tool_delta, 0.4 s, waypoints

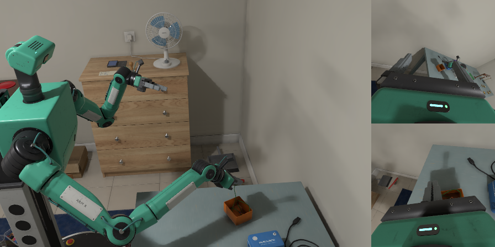R 181 930 1064, 71 61 36, 45 0 -89, 3. L -148 671 1459, 92 22 -33, -21 -43 -88, 110. Camera 1068, -2 51 86, 100 4 0

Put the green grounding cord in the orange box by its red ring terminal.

R482495491501499500497 L500500500500500500500
